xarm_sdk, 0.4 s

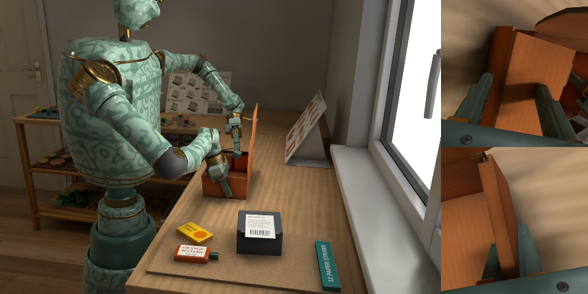R 417 -18 22, 37 0 -93, 1 -100 0, 9. L 411 245 92, 18 -62 -77, 2 -78 63, 50. Base. Camera 591 -1223 610, -16 93 -32, 99 17 1
right.set_servo_cartesian([417.1, -18.2, 22.0, 179.9, -21.5, 0.9])
right.set_gripper_position(72)
left.set_servo_cartesian([410.9, 244.9, 91.8, 140.7, -7.3, 7.4])
left.set_gripper_position(386)
base.move(0.0, 0.0, 0.0)

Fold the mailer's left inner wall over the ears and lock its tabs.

right.set_servo_cartesian([417.2, -17.4, 21.6, 180.0, -22.2, 0.8])
right.set_gripper_position(59)
left.set_servo_cartesian([411.3, 218.5, 90.7, 139.6, -6.9, 7.6])
left.set_gripper_position(385)
base.move(0.2, 0.0, 0.0)
